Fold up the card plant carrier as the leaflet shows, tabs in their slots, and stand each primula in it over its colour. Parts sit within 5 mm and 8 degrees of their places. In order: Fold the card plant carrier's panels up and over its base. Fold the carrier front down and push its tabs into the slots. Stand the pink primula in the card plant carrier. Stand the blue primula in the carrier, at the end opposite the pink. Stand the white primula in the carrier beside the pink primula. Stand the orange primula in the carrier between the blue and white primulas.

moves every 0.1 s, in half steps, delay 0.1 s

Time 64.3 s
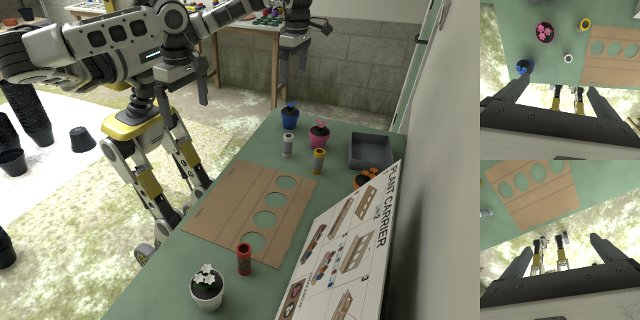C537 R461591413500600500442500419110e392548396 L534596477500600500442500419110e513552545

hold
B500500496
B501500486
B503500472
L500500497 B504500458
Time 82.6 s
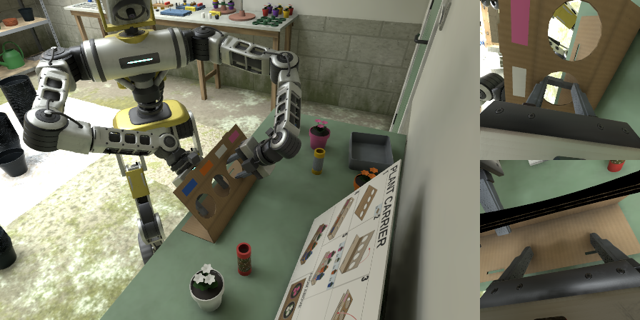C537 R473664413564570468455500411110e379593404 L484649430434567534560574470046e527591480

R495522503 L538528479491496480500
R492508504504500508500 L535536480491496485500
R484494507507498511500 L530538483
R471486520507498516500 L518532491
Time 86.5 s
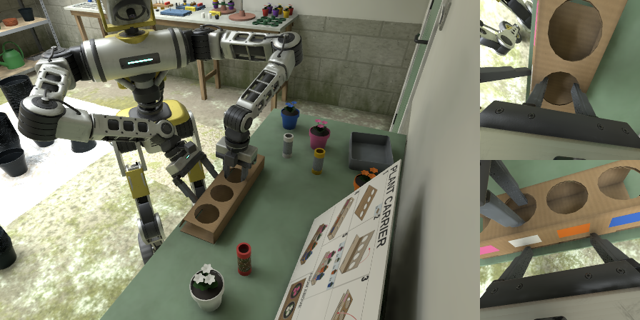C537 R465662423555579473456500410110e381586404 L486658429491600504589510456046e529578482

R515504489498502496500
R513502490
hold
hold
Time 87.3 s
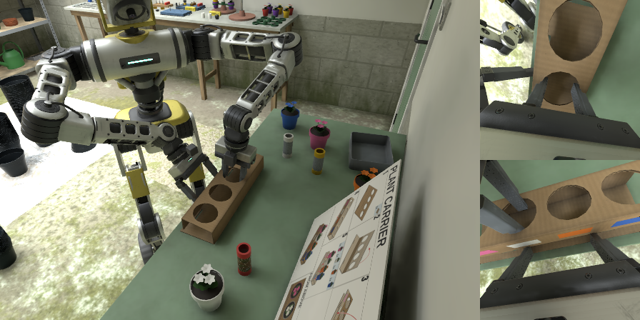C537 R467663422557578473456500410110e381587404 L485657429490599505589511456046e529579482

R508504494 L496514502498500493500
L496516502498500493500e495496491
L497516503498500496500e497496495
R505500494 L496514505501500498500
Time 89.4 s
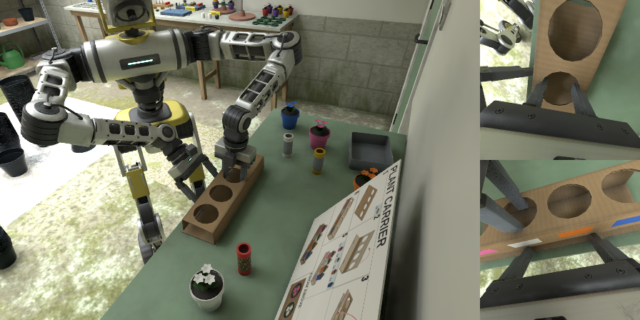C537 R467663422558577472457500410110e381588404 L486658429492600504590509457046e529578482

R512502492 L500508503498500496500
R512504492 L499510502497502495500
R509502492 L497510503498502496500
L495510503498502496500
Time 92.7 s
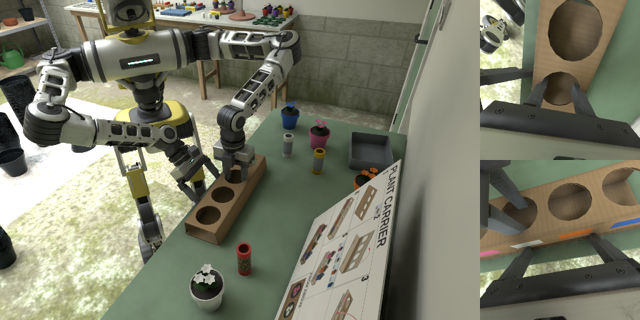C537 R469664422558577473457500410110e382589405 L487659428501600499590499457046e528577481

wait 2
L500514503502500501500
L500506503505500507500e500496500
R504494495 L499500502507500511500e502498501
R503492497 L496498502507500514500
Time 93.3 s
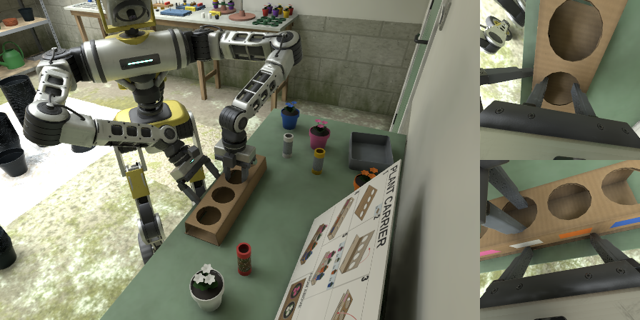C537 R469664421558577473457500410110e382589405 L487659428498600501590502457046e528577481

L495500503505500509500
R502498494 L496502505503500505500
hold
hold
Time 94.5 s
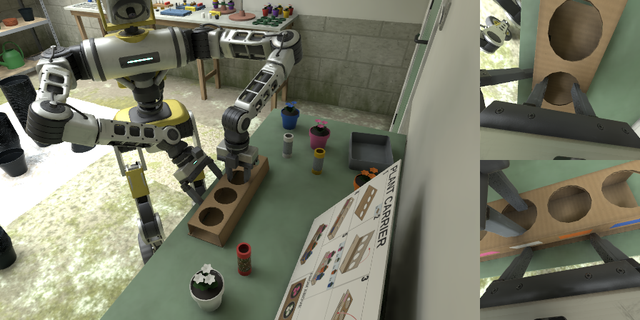C537 R471664420558577473457500410110e383588405 L489659427499600500590501457046e528576481

L496516502498500496500
L497522503498500496500
L497524503
hold
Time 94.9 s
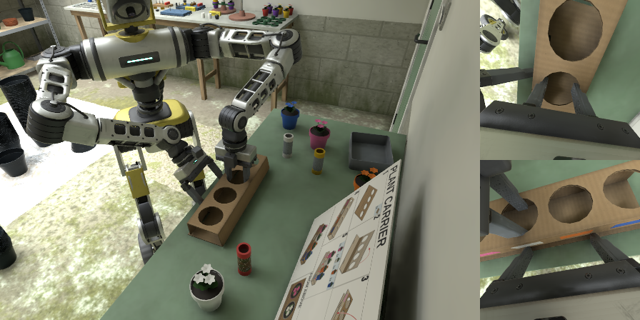C537 R471664420558577473457500410110e384588405 L489658427502600499590498457046e528576481

hold
L497516503502500501500
L497506503503500505500
R504494495 L497500503505500509500
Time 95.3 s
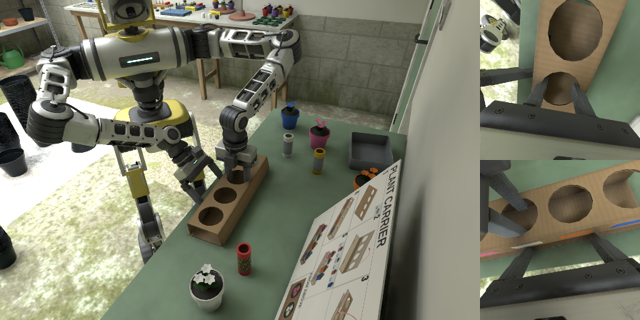C537 R472664420558577473457500410110e384588405 L489659427500600500590499457046e528576481

R501490496 L495496503507500514500
hold
hold
hold
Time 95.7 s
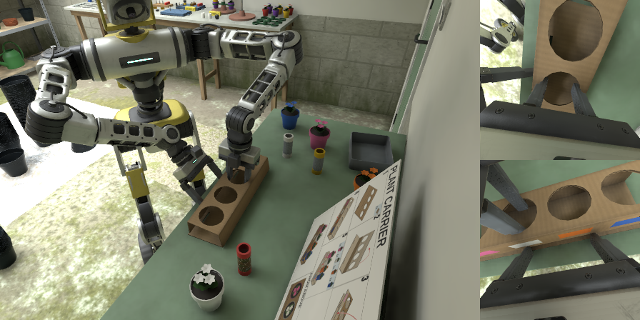C537 R471663420558577473457500410110e383588405 L489658427493600503590507457046e529577482

R508500494 L503502500500500500500
R511504493 L508502496500500497500
L508504496498500496500
R507500495 L502506501498500496500
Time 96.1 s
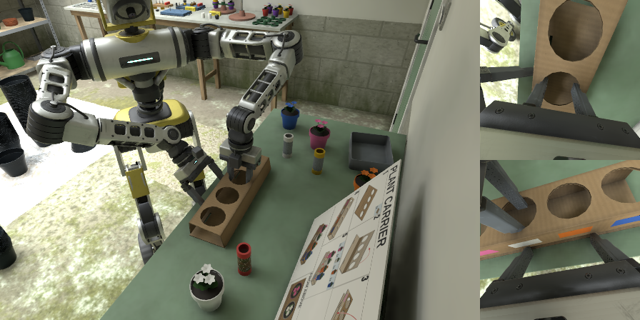C537 R472664420558577472457500410110e384588405 L490658426495600502590505457046e529577482

L499506502498500496500
R504498495500502500500 L497506503498502496500
L499506502499502494500
L497508500498500493500
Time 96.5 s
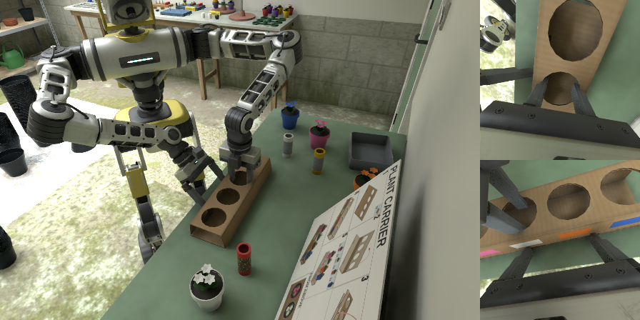C537 R472664420558577473457500410110e384588405 L491659426499600500590501457046e529577482

L499514502498500493500
L499522502498500496500
L499524502
L499524502500500497500
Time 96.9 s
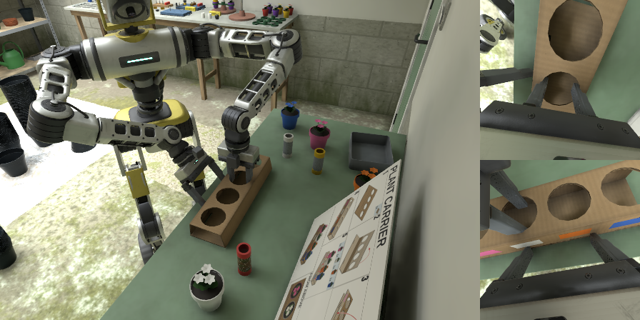C537 R472664420558577472457500410110e384588405 L491658426502600499590497457046e528576481

hold
R504500495
L499522502500500497500
L496518502503500505500
L493512505507500514500
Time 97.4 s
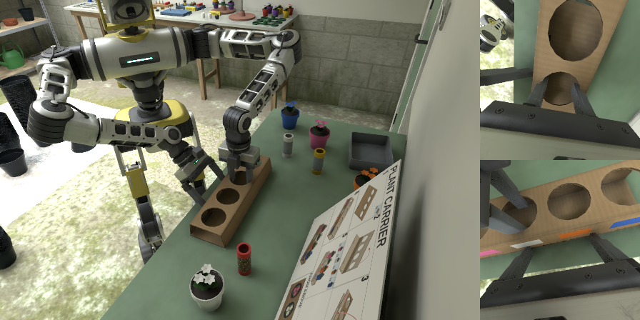C537 R472664420558577472457500410110e384588405 L491659426500600499590499457046e529577481

R508496494 L492508504509500515500
R512492492 L492508504509500518500
R513490490 L495508503510500519500
R515488489 L496508502509500518500
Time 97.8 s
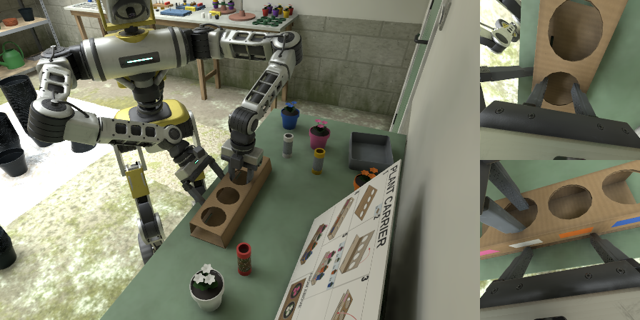C537 R473663420558577473457500410110e384588405 L491658426492600504590509457046e529578482

R515490489 L499508502507500514500
R515492489 L499510502505500512500
R515496489 L502512501504500508500
R513500490 L502516501502500501500
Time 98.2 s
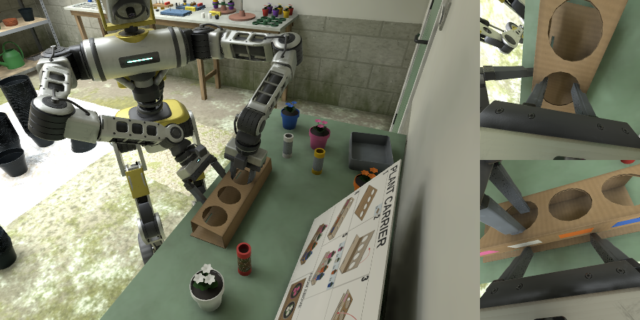C537 R474662419558577473457500410110e385586406 L491657426485599507589516457046e530579483

R511506493 L500518500500500497500
R507508495 L497520503497500495500
R504508495 L497520503498500493500e497496495
R504508495 L496520505498500493500
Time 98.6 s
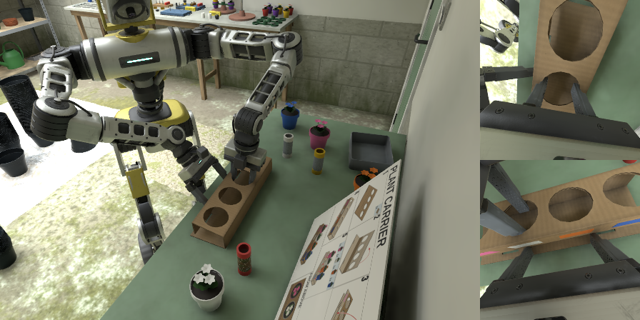C537 R475663419558577473457500410110e386587406 L492658425491599504590510457046e529578483

hold
hold
R505498494
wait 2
L497516503502500501500
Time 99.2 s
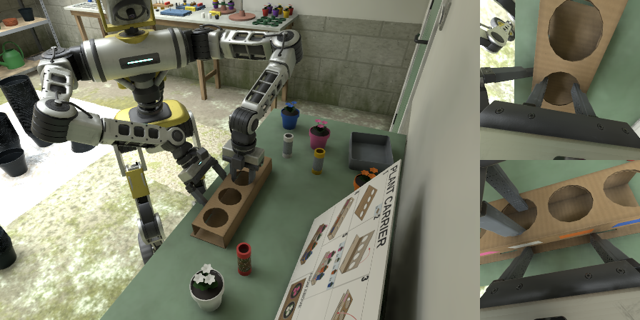C537 R475664419558577473457500410110e386588406 L492658425495600502590506457046e529577482

L497518503500500500500
L497518503501500498500
L497520503501500498500
L497520503500500497500
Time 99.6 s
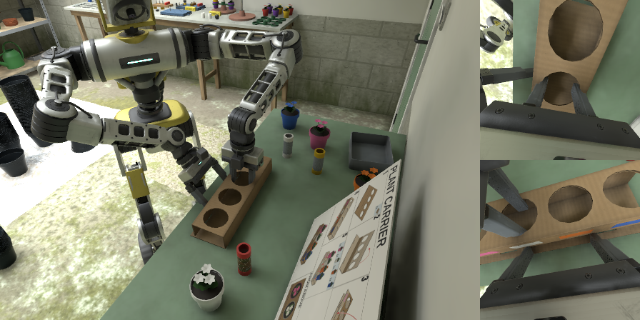C537 R475664419558577473457500410110e386588406 L492659425498600501590503457046e529577482

L499520502500500497500
L499522502500500500500
L499522502500500500500
L500524503500500497500
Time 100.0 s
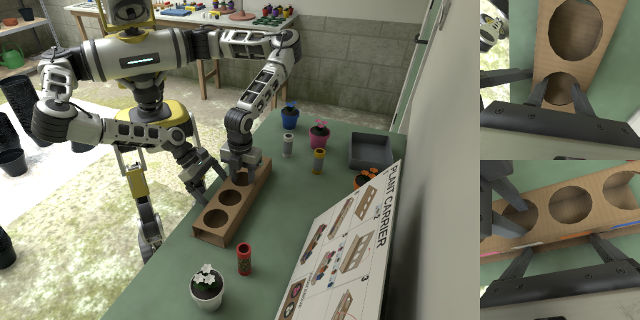C537 R475664419558577473457500410110e386588406 L492659425502600499590498457046e528576481

L500526503498500496500
hold
hold
R494490501 L499516502
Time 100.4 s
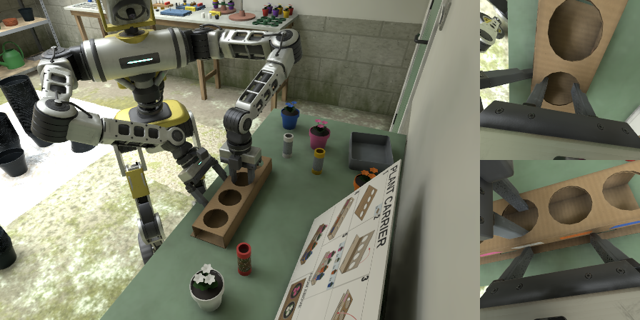C537 R475664419558577472457500410110e386588406 L492659425503600498590496457046e528576481

R483480504 L500506500500500500497
R481472508 L500502500
R486464504 L500500500
R493464505 L500496500
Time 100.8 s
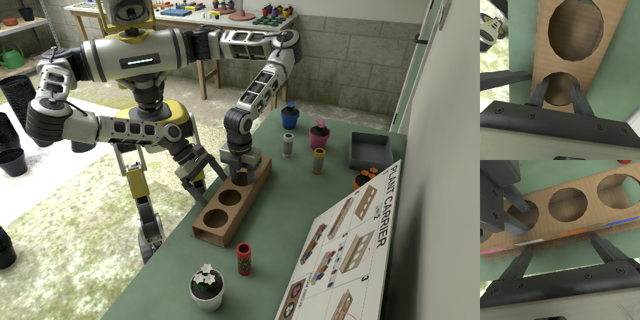C537 R472660419558577472456500410110e383586405 L492660425502600498590497457043e528576481

R499468502
R500482500 L501498498
hold
R500500500
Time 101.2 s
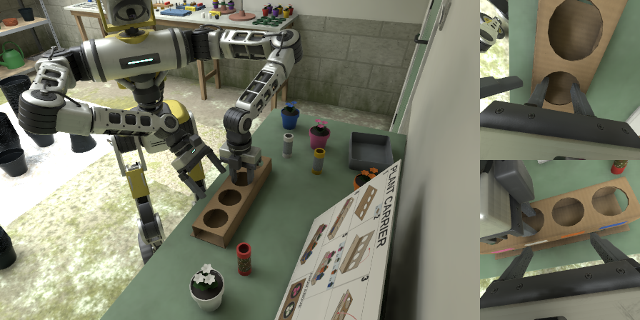C537 R472654420558577472456500410110e382581404 L492659425503600498590497457043e528576481

L500500500500500500487
hold
hold
hold
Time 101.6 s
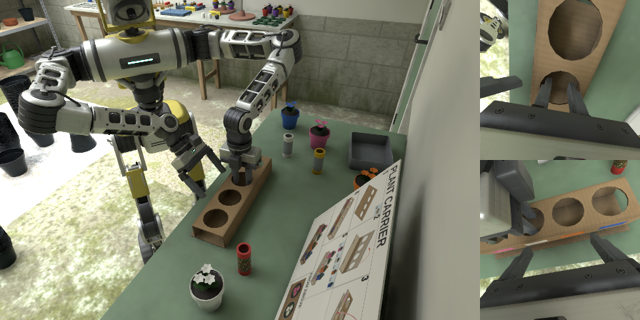C537 R472654420558577472456500410110e382581404 L492659425503600498590497457030e528576481

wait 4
R499500502
hold
hold
hold
L500484500
R500498500 L500468500
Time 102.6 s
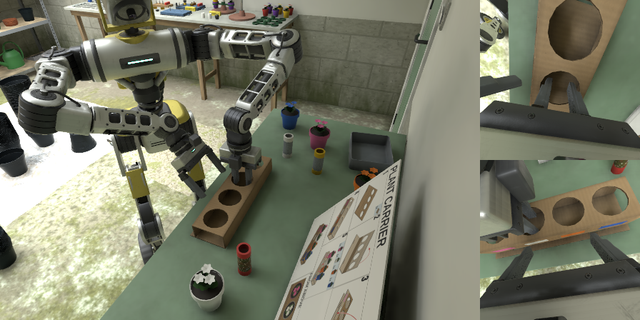C537 R471654420558577472456500410110e382581404 L492659425503600498590497457030e528576481

R500480500 L500462500
R500460500 L502464501
R500442500 L500454500
R500432500e493444505 L503440503500500500540e503466515
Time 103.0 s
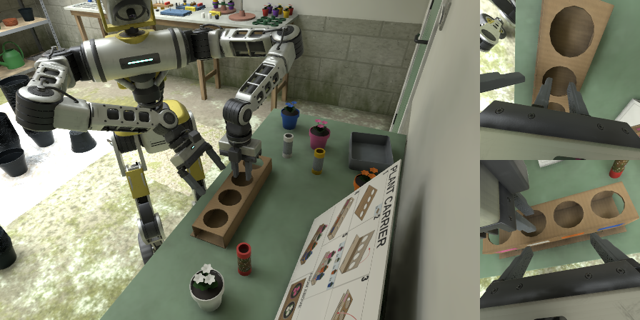C537 R471650420558577472456500410110e382578404 L492652425503600498590497457030e529573483

R500428500 L514426511500502500540
R500428500 L529422524500502500540
R500442500 L554436542502504501527
R502456501 L575458559502508501500
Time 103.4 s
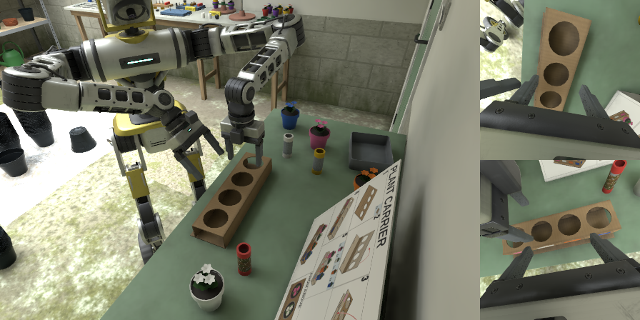C537 R471635420558577472456500410110e379567405 L496637428503600498590496456078e531566489

R502476501 L591484572502510501500
L597500577503508500500
L597508577503508500500
L597508577502510501500
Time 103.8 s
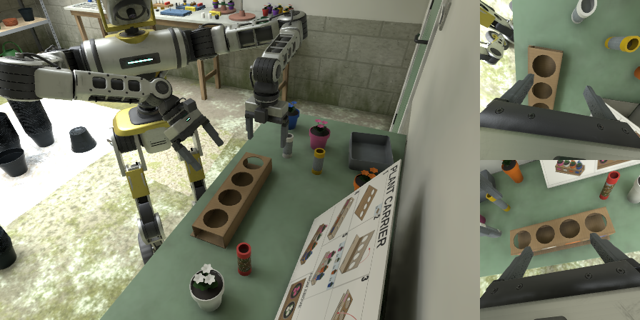C537 R471628420558577472456500410110e378563406 L514631442502600498587497451096e537570511

L599508578502510501500
L600506577502508501500
L598508576503508500500
L596508576503510500500
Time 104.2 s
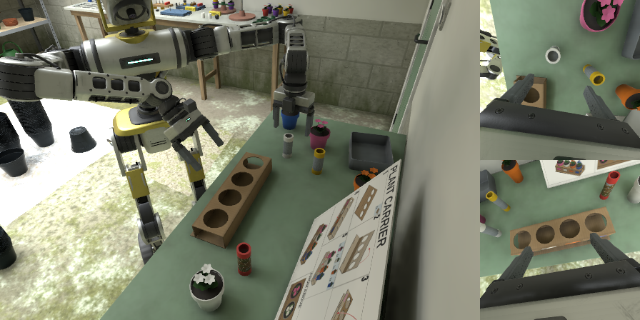C537 R471629420558577472456500410110e378563406 L535633459500600499584499445096e536578532

L592506573502510501500
L586506568500508500500
L569506554501506498500
L548504539501504498500
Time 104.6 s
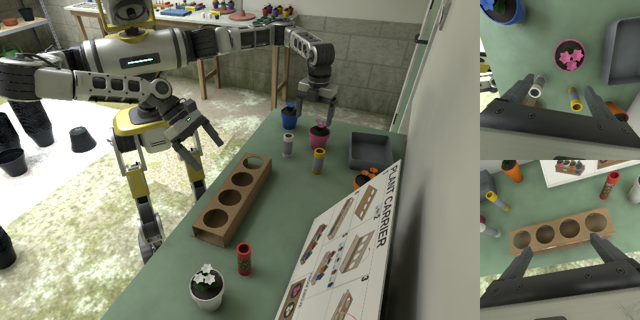C537 R471629420558577472456500410110e378563406 L555634475500600499580500440096e533583544

L526502519
L509500508
hold
L498500499
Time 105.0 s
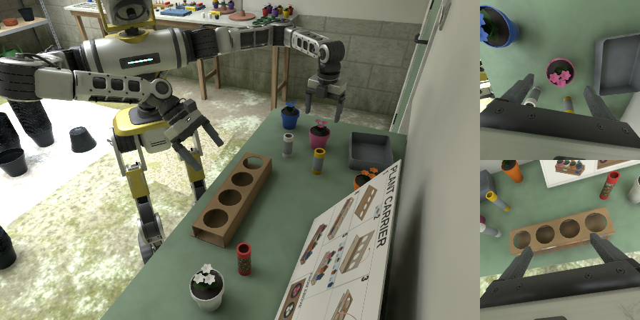C537 R471629420558577472456500410110e378563406 L561635480500600500579500438096e532584546

hold
hold
L500520500
L500540500
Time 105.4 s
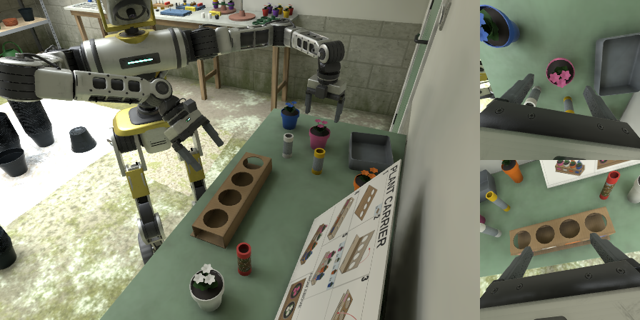C537 R471629420558577472456500410110e378563406 L561635480500600500579500439096e532584546

L500552500
L500554500
L500548500
L500540500
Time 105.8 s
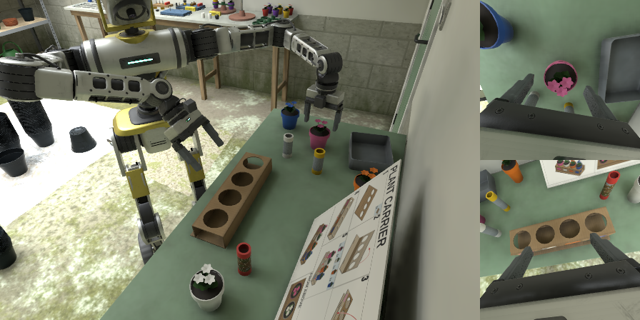C537 R471629420558577472456500410110e378563406 L561645480500600500579500439096e532584546

L500534500
L500528500500500500482
L500516500
L500504500
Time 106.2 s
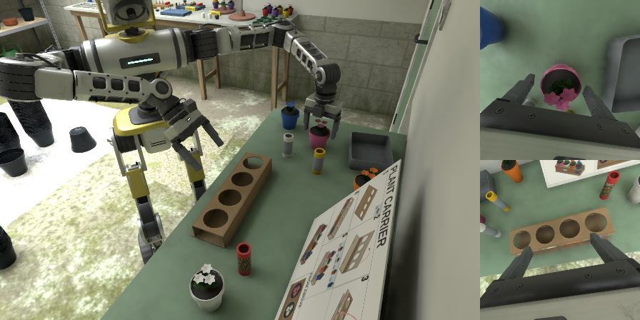C537 R471629420558577472456500410110e378563406 L561653480500600500579500439079e533584545

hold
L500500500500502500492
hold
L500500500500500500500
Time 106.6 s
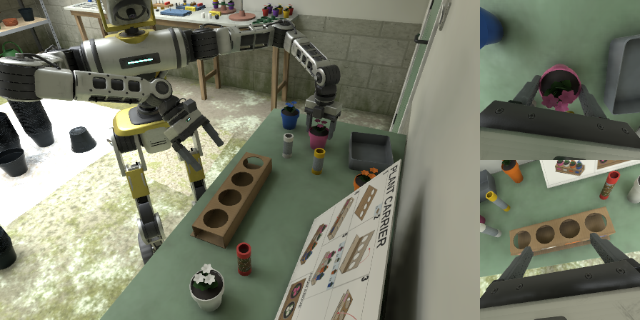C537 R471629420558577472456500410110e378563406 L561653480500600500579500438072e533584545

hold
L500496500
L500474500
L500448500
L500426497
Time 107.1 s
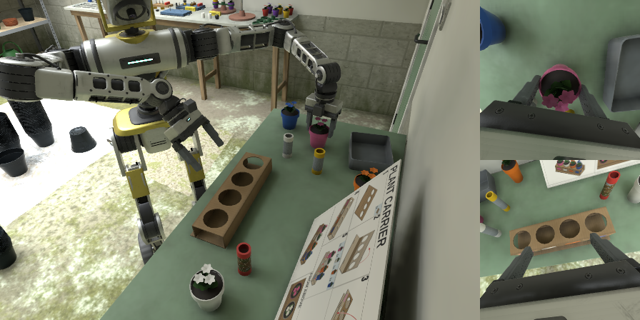C537 R471629420558577472456500410110e378563406 L561650480500600500579500438072e532584545

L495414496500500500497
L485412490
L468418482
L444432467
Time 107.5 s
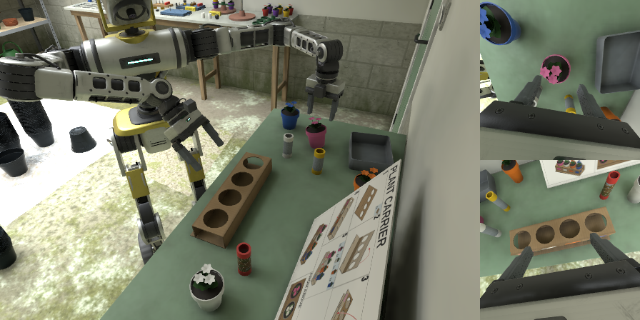C537 R471629420558577472456500410110e378563406 L559632479500600500579500438070e532584546

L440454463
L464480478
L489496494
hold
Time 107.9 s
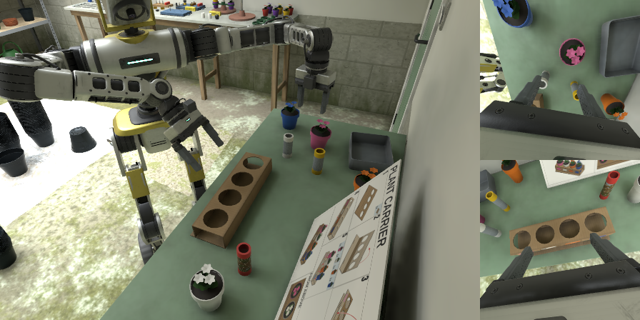C537 R471629420558577472456500410110e378563406 L550623473501600500579500438070e534582542

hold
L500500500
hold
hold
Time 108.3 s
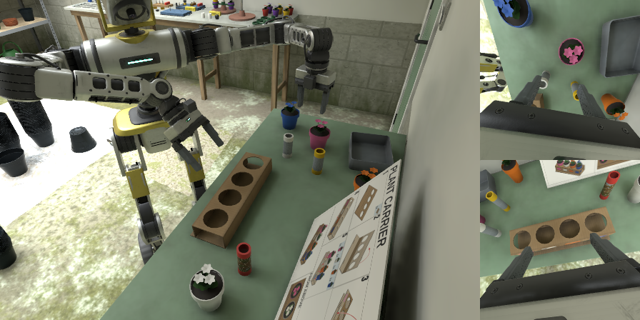C537 R471629420558577472456500410110e378563406 L550624473500600500579500438070e534582542

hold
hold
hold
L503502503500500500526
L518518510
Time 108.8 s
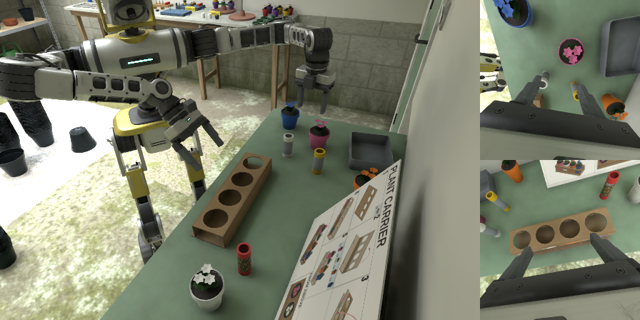C537 R471629420558577472456500410110e378563406 L550624473500600500579500438070e534582542

L535538521
L547554528
L551560529
L538566520
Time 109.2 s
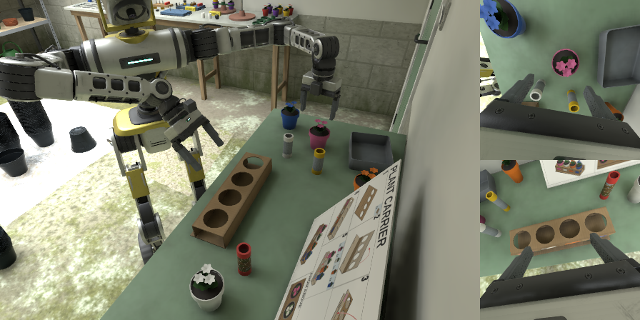C537 R471629420558577472456500410110e378563406 L558632478500600500579500438096e533583545

L520568511
L506566505
L502560501
L500550500
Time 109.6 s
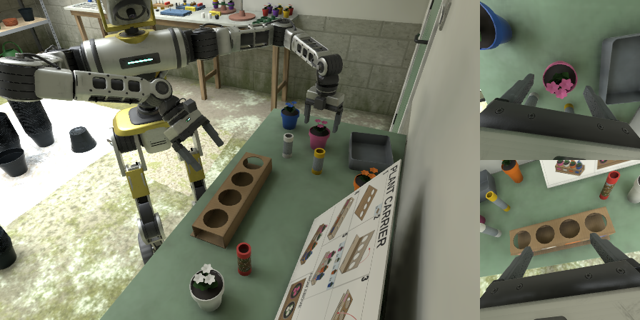C537 R471629420558577472456500410110e378563406 L561647480500600500579500438096e532584546

L500538500
L500520500
hold
hold
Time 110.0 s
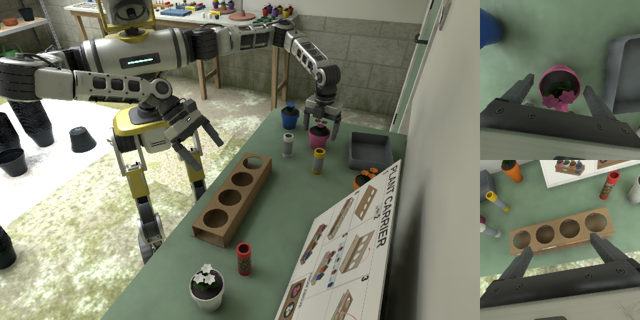C537 R471629420558577472456500410110e378563406 L562653480500600500579500438096e533584545

L498500499500500500482
hold
L500500500
hold
